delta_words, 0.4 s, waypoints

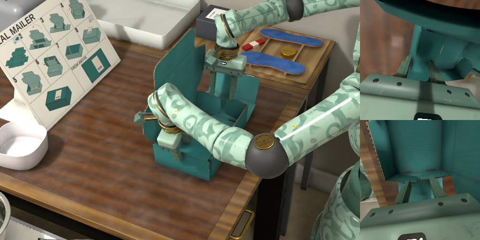R 112 1018 1380, -7 99 -13, -95 -2 32, 47. L -4 1023 1146, 16 94 30, 40 -34 85, 44. Base. Camera 1101, -1 63 78, 100 1 0

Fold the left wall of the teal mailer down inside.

R down 7 tipaway 0 open 1 L left 1 down 22 away 5 tipnear 11 ccw 1 tipleft 13 close 14 B500500500
